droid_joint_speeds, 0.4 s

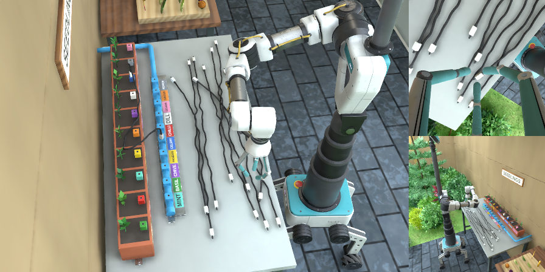R joints 78 -8 -80 84 -107 100 77, 370 234 922, 2 -1 -100, -98 -22 -2, 27, tips 0 -20 200, 17 9 200, -17 10 200. Torso joints 361. Base. Camera 544 1156 2294, 0 -62 -78, -100 0 0

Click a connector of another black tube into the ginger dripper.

[-0.01, -0.01, 0.00, -0.01, 0.01, 0.00, 0.03, 0.85, 0.000, 0.000, 0.000, 0.000, 0.000, 0.000, 0.000, 0.000, 0.000, 0.000, 0.000, 0.000, 0.000]
